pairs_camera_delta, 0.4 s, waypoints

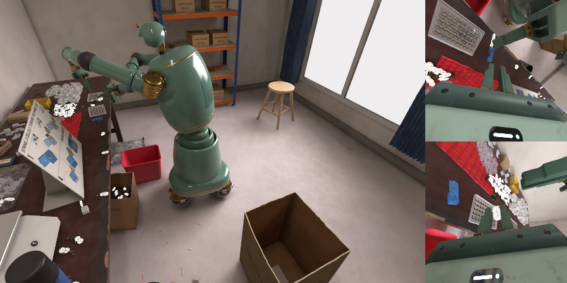R -702 -269 1421, -92 31 25, -38 -88 -29, 18. L -748 -310 1365, 29 88 37, 71 5 -70, 12. Base. Camera 1450, 0 -81 -59

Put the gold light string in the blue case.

R: position x=+11 y=+8 z=-21 rotation rx=+8.2 ry=-7.2 rz=-2.7 grip=-6 | L: position x=+6 y=+30 z=+14 | base forward=+0 left=+0 turn_left=+0.0
